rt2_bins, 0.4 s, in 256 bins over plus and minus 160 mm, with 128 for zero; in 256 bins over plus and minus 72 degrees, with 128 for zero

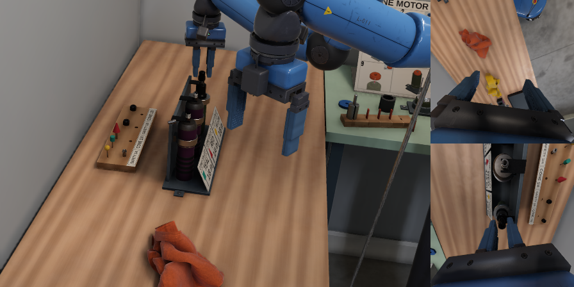R 173 -632 187, 0 0 -100, 73 -68 0, 23. L 626 -121 394, 0 0 -100, 0 100 0, 94. Base. Camera 1371 385 881, -68 -54 -50, -66 75 8

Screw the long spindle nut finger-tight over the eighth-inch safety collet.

0 128 128 128 128 128 213 193 128 128 128 128 128 128 0 128 128 128
